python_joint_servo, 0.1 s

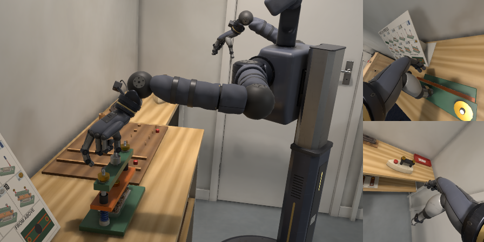R joints 89 66 -61 108 -106 88 -142, 540 -324 278, 0 0 -100, 100 1 0, 96, tips 15 -12 123, 21 106 124, 4 106 125, -13 107 122, -28 104 102. L joints 89 128 -84 95 65 -68 47, 171 780 164, 0 0 -100, -25 -97 0, 61, tips 17 -8 125, 23 -84 125, 6 -84 125, -10 -41 66, -21 -39 60. Torso joints 678. Base. Camera -587 1397 621, 59 -74 -33, -77 -64 6
right.servo_j([1.549, 1.147, -1.071, 1.883, -1.849, 1.533, -2.474])
right.gripper.move(0.096)
right.move_thumb(0.015, -0.012, 0.123)
right.move_index(0.021, 0.106, 0.124)
right.move_middle(0.004, 0.106, 0.125)
right.move_ring(-0.013, 0.107, 0.122)
right.move_little(-0.028, 0.104, 0.102)
left.servo_j([1.546, 2.239, -1.471, 1.658, 1.139, -1.179, 0.812])
left.gripper.move(0.061)
left.move_thumb(0.017, -0.008, 0.125)
left.move_index(0.023, -0.084, 0.125)
left.move_middle(0.006, -0.084, 0.125)
left.move_ring(-0.010, -0.041, 0.066)
left.move_little(-0.021, -0.039, 0.060)
torso.move(0.678)
base.move(0.000, 0.000, 0.000)

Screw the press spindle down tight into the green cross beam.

right.servo_j([1.551, 1.146, -1.071, 1.885, -1.848, 1.536, -2.471])
left.servo_j([1.549, 2.282, -1.475, 1.664, 1.154, -1.162, 0.777])
left.gripper.move(0.060)
left.move_thumb(0.015, -0.009, 0.124)
left.move_ring(-0.010, -0.040, 0.065)
